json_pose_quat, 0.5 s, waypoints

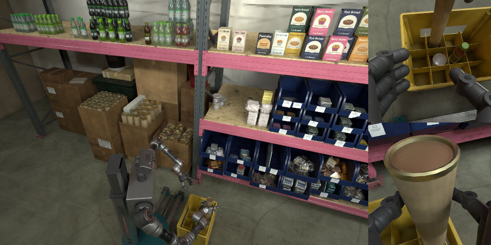R 616 119 420, 63 71 -32, 75 -66 0, 51, tips 0 -38 145, 23 89 140, 0 31 146, -23 84 143. L 442 306 477, 55 -42 -72, -61 -79 0, 51, tips 0 35 145, 23 -34 147, 0 -34 147, -23 -33 146. Base. Camera 276 -1058 2171, 7 83 -55, 100 -9 0
{"right": {"position": [0.616, 0.119, 0.420], "rotation": [0.241, -0.741, -0.334, -0.531], "gripper": 0.051, "thumb": [0.000, -0.038, 0.145], "index": [0.023, 0.089, 0.140], "middle": [0.000, 0.031, 0.146], "ring": [-0.023, 0.084, 0.143]}, "left": {"position": [0.442, 0.306, 0.477], "rotation": [0.118, 0.878, -0.298, 0.356], "gripper": 0.051, "thumb": [0.000, 0.035, 0.145], "index": [0.023, -0.034, 0.147], "middle": [0.000, -0.034, 0.147], "ring": [-0.023, -0.033, 0.146]}, "base": [0.000, 0.000, 0.000]}

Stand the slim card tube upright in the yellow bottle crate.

{"right": {"position": [0.616, 0.119, 0.407], "rotation": [0.240, -0.741, -0.335, -0.530], "gripper": 0.036, "thumb": [0.000, -0.030, 0.144], "middle": [0.000, 0.017, 0.143], "ring": [-0.023, 0.088, 0.140]}, "left": {"position": [0.442, 0.306, 0.476], "gripper": 0.052, "thumb": [0.000, 0.036, 0.145], "middle": [0.000, -0.035, 0.147]}}
